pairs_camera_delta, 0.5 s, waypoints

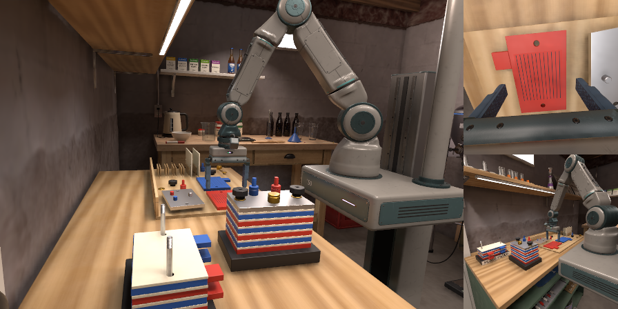R -16 95 941, -4 99 17, -96 1 -29, 110. Base. Camera 1180, 4 -98 -17

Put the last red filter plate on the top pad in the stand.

position x=+0 y=+40 z=+8 rotation rx=+0.0 ry=-0.5 rz=-0.1 grip=+1 | base forward=+0 left=+0 turn_left=+0.0
